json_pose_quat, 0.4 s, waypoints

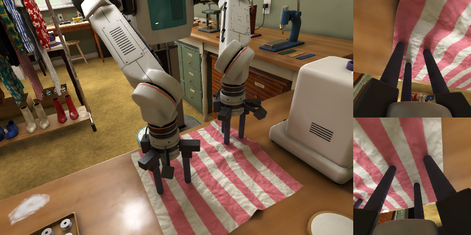R 785 -336 773, 0 0 -100, 43 -90 0, 70. L 725 -97 773, 0 0 -100, 51 -86 0, 49. Camera 1148 -458 1202, -78 33 -54, 45 89 -10
{"right": {"position": [0.785, -0.336, 0.773], "rotation": [0.001, 0.975, 0.221, 0.000], "gripper": 0.070}, "left": {"position": [0.725, -0.097, 0.773], "rotation": [0.001, -0.965, -0.264, -0.001], "gripper": 0.049}}

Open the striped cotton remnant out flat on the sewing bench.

{"right": {"position": [0.785, -0.347, 0.768], "rotation": [0.000, 0.975, 0.220, -0.001]}, "left": {"position": [0.722, -0.107, 0.768], "rotation": [0.001, -0.965, -0.264, -0.003]}}
